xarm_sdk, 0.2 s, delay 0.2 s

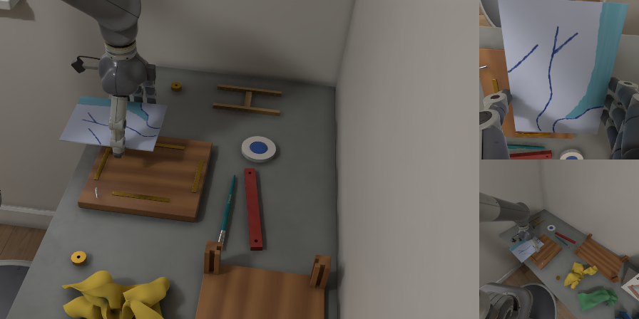R 453 15 100, 1 1 -100, 54 84 1, 146, tips 0 -87 176, 30 82 178, 0 82 178, -30 83 178. Base. Camera 212 -916 905, 35 63 -69, 90 -44 6
arm.set_servo_cartesian([452.7, 15.2, 100.1, 179.3, 0.3, 147.4])
arm.set_gripper_position(814)
arm.move_thumb(0.0, -86.6, 176.0)
arm.move_index(30.3, 82.3, 178.1)
arm.move_middle(0.0, 82.5, 178.3)
arm.move_ring(-30.3, 82.5, 178.3)
base.move(0.0, 0.0, 0.0)

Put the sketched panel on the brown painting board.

arm.set_servo_cartesian([462.0, -8.4, 97.1, 179.8, 2.2, 147.3])
arm.set_gripper_position(730)
arm.move_thumb(0.0, -77.3, 178.8)
arm.move_index(30.3, 77.3, 179.9)
arm.move_middle(0.0, 78.5, 179.3)
arm.move_ring(-30.3, 78.5, 179.3)
base.move(0.1, 0.0, 0.0)
